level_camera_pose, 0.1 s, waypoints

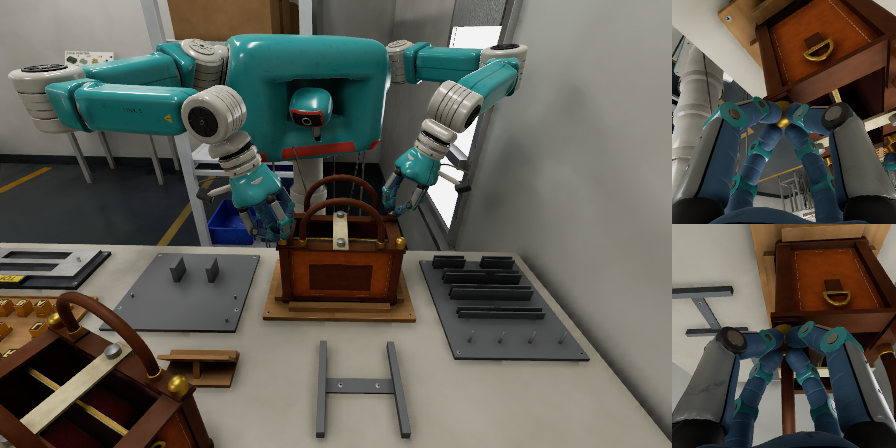R -90 305 458, 37 93 0, 69 -27 67, 8, tips 0 -10 122, 11 0 122, 0 11 122, -10 0 122. L 128 306 557, -36 93 0, 25 9 -96, 10, tips 0 11 123, 12 0 122, 0 -12 122, -10 0 122. Base. Camera 1306, 1 53 85, 100 -3 0
R477576365537593500569473567008t500500500i500500500m500500500r500500500 L532576389464593500525509404010t500500500i500500500m500500500r500500500 B500500500

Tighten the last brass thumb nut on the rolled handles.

R478577365536593500590465525000t500505498i493500497m500494497r504500498 L532578389464593500480492402000t500495498i494500498m500506498r505500498 B499500500
